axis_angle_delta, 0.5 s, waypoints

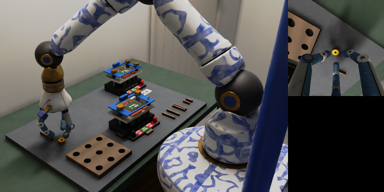R 523 190 63, 0 0 -100, 100 -1 0, 33, tips 0 -24 147, 21 13 147, -21 13 146. Base. Camera -161 666 630, 53 -70 -48, -79 -61 2

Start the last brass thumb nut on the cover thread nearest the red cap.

position: -0.3 0.1 -2.3; rotation: 0.00 0.00 1.00 10.0; gripper: 3.3; thumb: 0.0 0.0 0.0; index: 0.0 0.0 0.0; middle: 0.0 0.0 0.0
base: 0.0 0.0 0.0
